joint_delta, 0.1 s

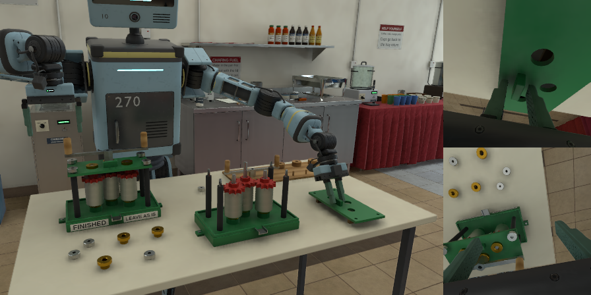R joints 117 55 -97 102 102 -95 48, 442 -303 327, 0 0 -100, -1 -100 0, 110. L joints 71 51 -80 44 -86 41 -15, 601 558 46, 50 -2 -87, 5 100 0, 29. Torso joints 513. Base. Camera 1473 -272 540, -88 39 -27, 40 91 1

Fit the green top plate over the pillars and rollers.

L499502501503500497501500 B500500500
